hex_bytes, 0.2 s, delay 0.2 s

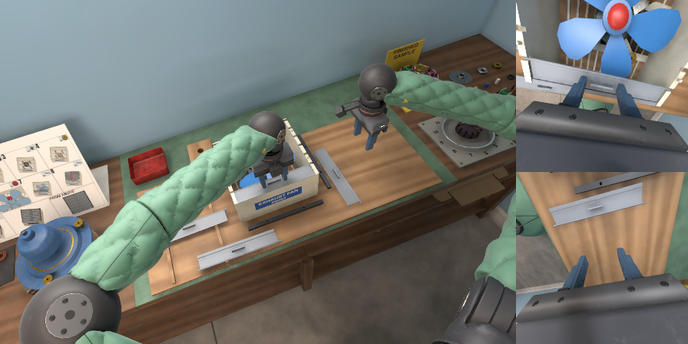R 232 726 615, 0 100 0, -36 0 93, 54. L -40 737 497, 0 100 0, 94 -1 34, 54. Base. Camera 879, -9 81 58, 99 11 0

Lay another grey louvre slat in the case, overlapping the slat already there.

80080080080080080082C8027FF76780080080082B800800800
